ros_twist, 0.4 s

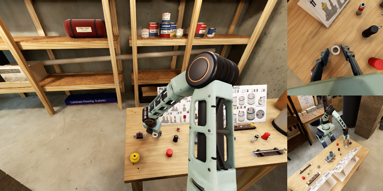R 516 6 38, 32 -22 -92, -56 -83 0, 50. Base. Camera 9 128 697, 83 -7 -56, -8 -100 0

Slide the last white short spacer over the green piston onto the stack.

twist: {linear: {x: 0.000, y: 0.001, z: -0.016}, angular: {x: 0.00, y: 0.00, z: 0.00}}
gripper: {position: 0.050}
cmd_vel: {linear: {x: 0.000, y: 0.000}, angular: {z: 0.000}}
